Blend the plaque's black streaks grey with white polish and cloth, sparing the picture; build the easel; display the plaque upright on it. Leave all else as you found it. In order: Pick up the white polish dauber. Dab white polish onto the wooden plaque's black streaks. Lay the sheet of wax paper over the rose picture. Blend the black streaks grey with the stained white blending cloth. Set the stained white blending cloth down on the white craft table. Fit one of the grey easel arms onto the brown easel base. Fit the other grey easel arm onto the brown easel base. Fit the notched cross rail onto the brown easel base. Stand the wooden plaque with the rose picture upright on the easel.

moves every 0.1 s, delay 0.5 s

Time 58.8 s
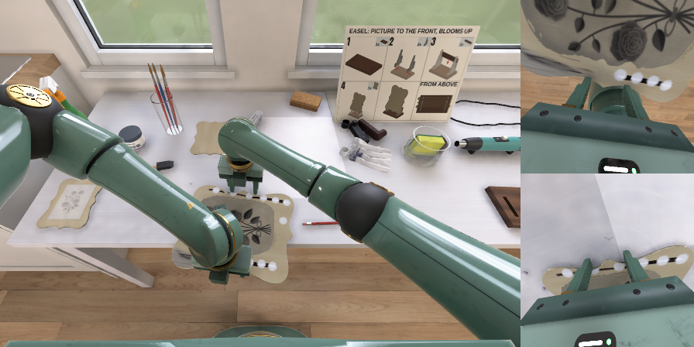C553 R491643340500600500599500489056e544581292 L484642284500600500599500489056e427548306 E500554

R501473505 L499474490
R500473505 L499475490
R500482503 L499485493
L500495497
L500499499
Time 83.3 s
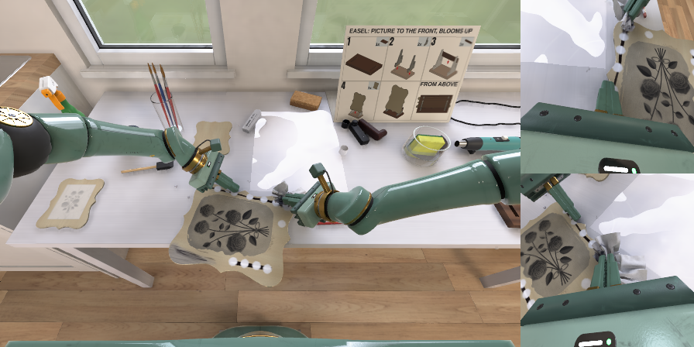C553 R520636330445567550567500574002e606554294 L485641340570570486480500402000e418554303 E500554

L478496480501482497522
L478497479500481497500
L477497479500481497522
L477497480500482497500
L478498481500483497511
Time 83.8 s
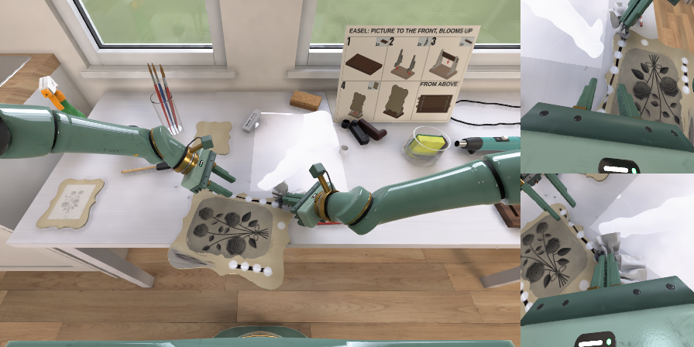C553 R520636330445567550567500574002e606554294 L481635337571570494491500400044e408547300 E500554

R501503501500506500500 L482505483500486498500
R502506502500511500500 L486511487500489499500
R501508501501510500500 L493514493500494499500
R500508501501506500500 L497513498
R500507500 L500511500
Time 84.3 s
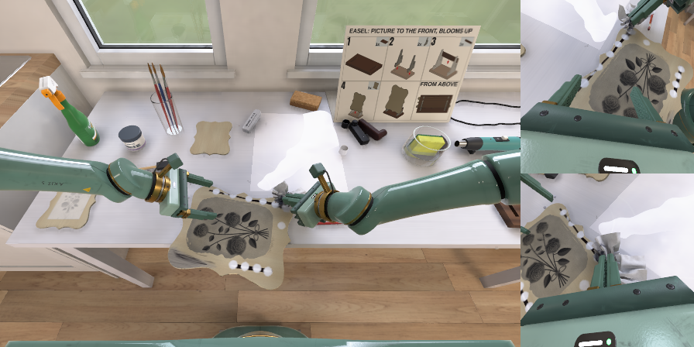C553 R520636330445567550567500574002e606554294 L470633326573566520525501403089e388546285 E500554

R501507500 L501508500
L500505500
L500502499
hold
hold
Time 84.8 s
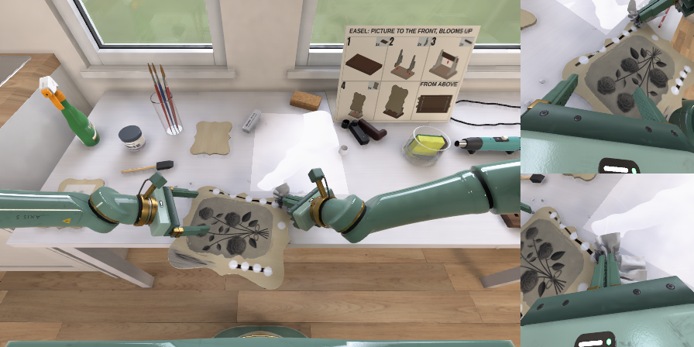C553 R520639331452567557576500565002e605560293 L463638321570564531541500409100e381554275 E500554

R500502499
R500501497499499500500 L500504500
R496500497499498500500 L500506500
R478500502
R458500509
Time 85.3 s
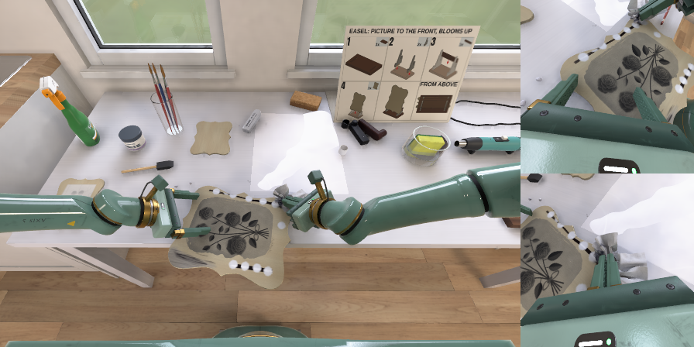C553 R520640331452566557576500565002e605561293 L464640321570564531541500409100e381556275 E500554

R446500512
R445500512
R446500512
R446500512
R445500512
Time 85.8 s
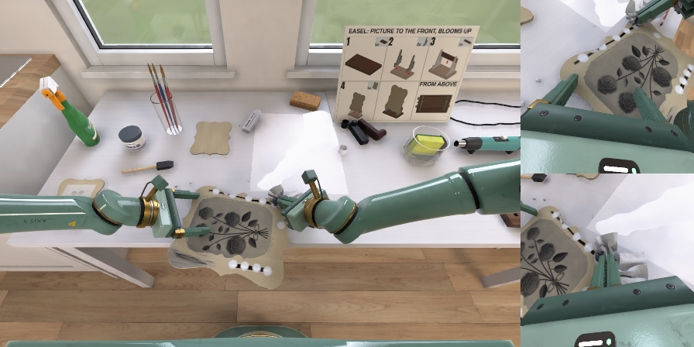C553 R514640331451567556575500566002e602561295 L464640322571563532541500409100e381556275 E500554

R446500512e445500505
R446500512
R453500511
R491500502
R533500493
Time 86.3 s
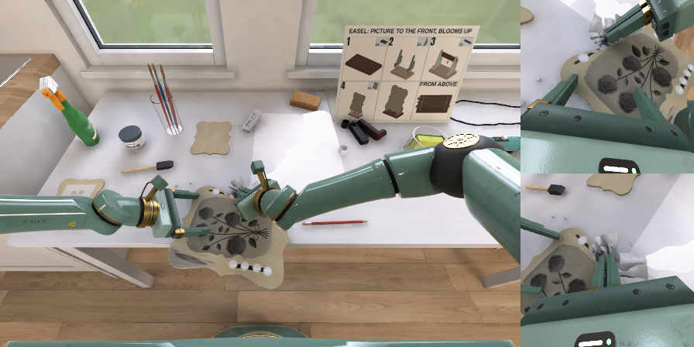C553 R485640337451567556575500566002e576565303 L464640322571563532541500409100e381557274 E500554

R556500489
R558500488
R557500488
R557501488
R558501488
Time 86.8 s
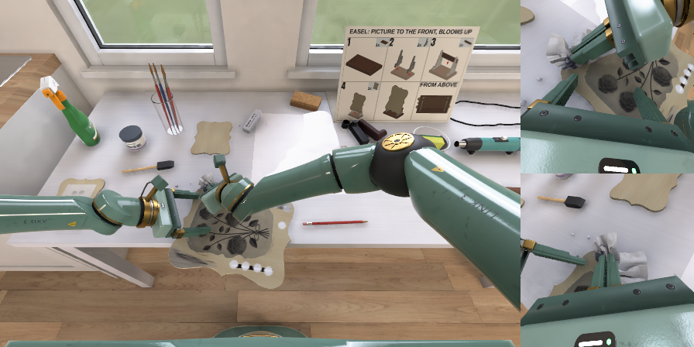C553 R469640341451567556575500566002e555565304 L464640322571563532541500409100e382557274 E500554

R558500488
R558500487
R550500488
R512500497
R471500508e473502515
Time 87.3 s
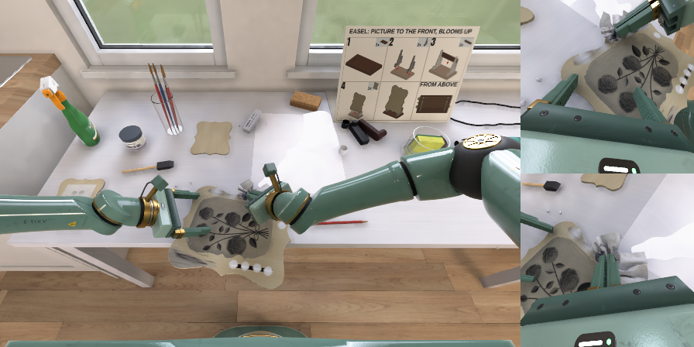C553 R498640335451567556575500566002e583564302 L464640322571563532541500409100e381557274 E500554

R447500513
R443500513
R444500512
R445500512
R445500512
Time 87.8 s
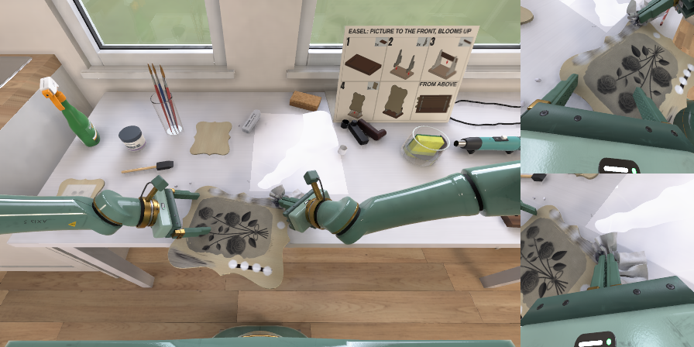C553 R515641331451567556575500566002e603561294 L463640322571563532541500409100e380557275 E500554

R444500513
R444500513
R452500511
R490500502
R532500493
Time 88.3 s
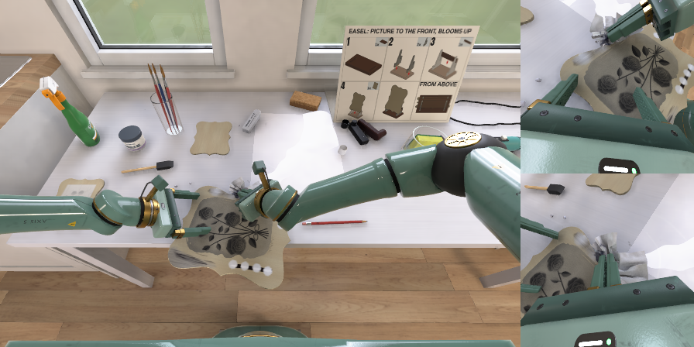C553 R486640337451567556575500566002e577564303 L464640322571563532541500409100e381557274 E500554

R556500488
R559500488
R557501488
R557501488
R558501487e552492488
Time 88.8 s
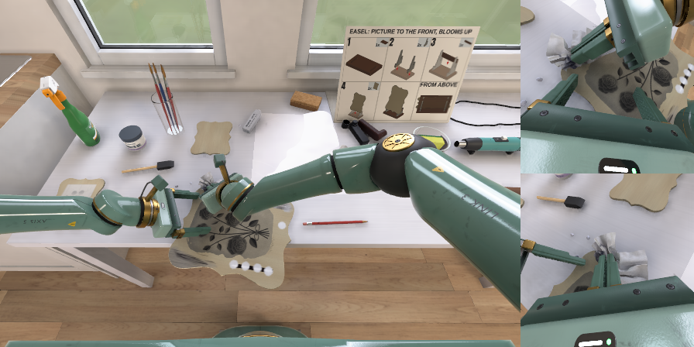C553 R469640341451567556575500566002e555565303 L464640322571563532541500409100e382557274 E500554

R559500487
R558500487
R554500488
R535500492
hold
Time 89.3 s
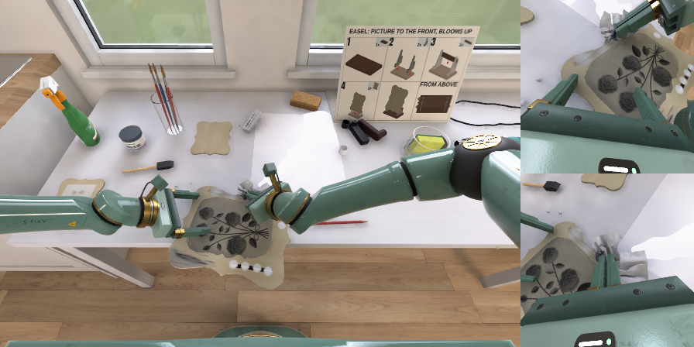C553 R498640335451567556575500566002e583564302 L464640322571563532541500409100e381557274 E500554

hold
hold
hold
hold
R501500501
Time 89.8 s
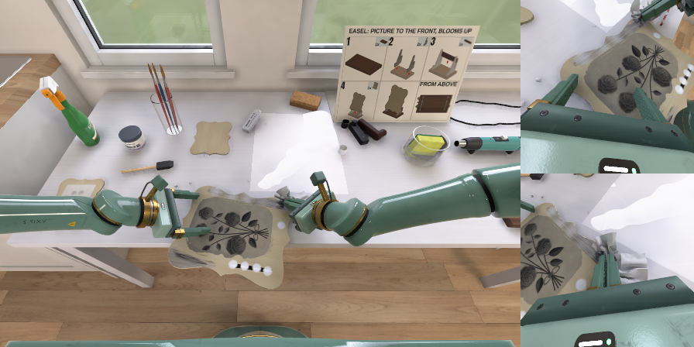C553 R521640329451567556575500566002e605560293 L464640322571563532541500409100e381557274 E500554

hold
R501501501
hold
hold
R500500501
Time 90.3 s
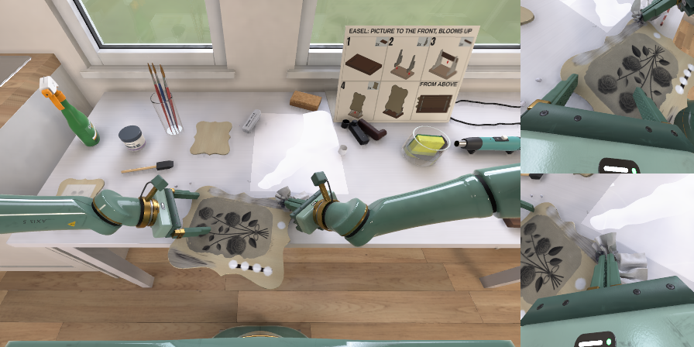C553 R522640329451567556575500566002e606560292 L464640322571563532541500409100e381557274 E500554

R500501502
R497501503
R481501507
R462501510
R451501511
R450501511
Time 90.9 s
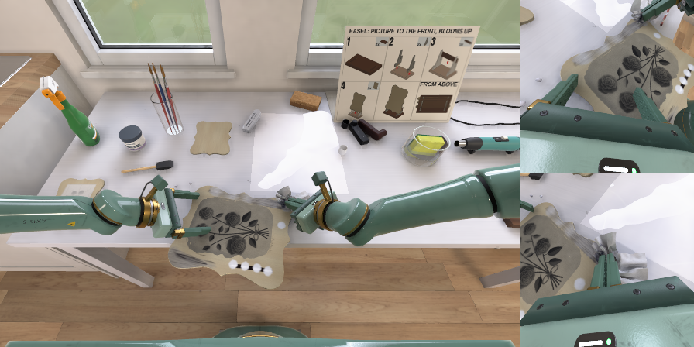C553 R522640330451567556575500566002e606560292 L464640322571563532541500409100e381557274 E500554

R451501511
R451501511
R451501510
R451501510
R449501509
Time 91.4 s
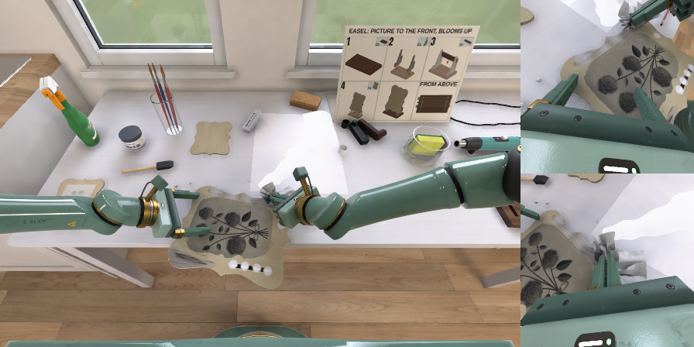C553 R509640333451567556575500566002e595562298 L464640322571563532541500409100e381557274 E500554

R451501511
R451500510
R457500507
R488501499
R527501494e526497503
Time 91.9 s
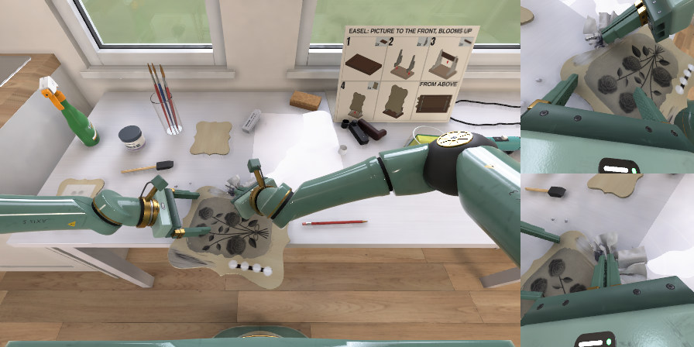C553 R484640339451567556575500566002e571564304 L464640322571563532541500409100e381557274 E500554

R548501491500500500500
R551501490
R549501489
R549501489
R550501490
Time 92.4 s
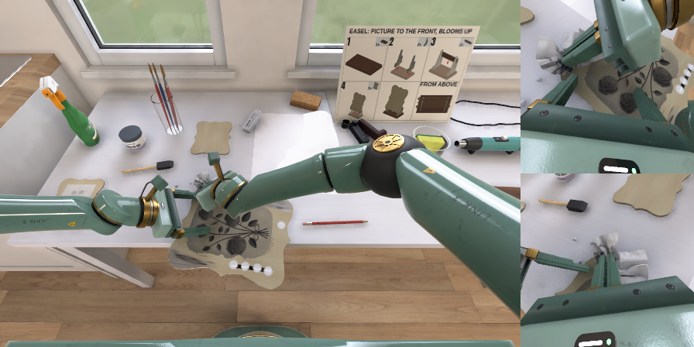C553 R465640343451567556575500566002e553565303 L464640322571563532541500409100e381556274 E500554

R551501490
R550501490
R550501489 L499507499
R550501489
R547501490
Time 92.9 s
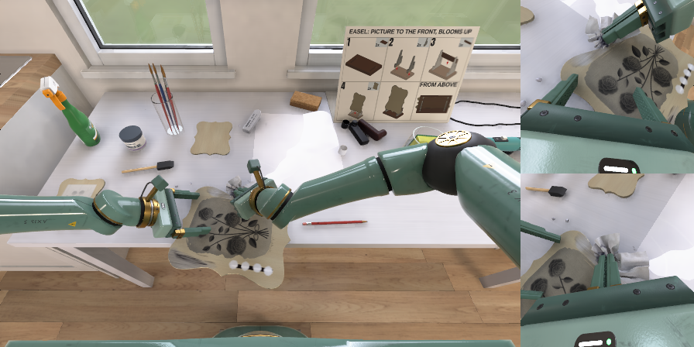C553 R489641337451567556575500566002e576564303 L464640322571563532541500409100e381557274 E500554

R530501493
R512501497
hold
hold
hold
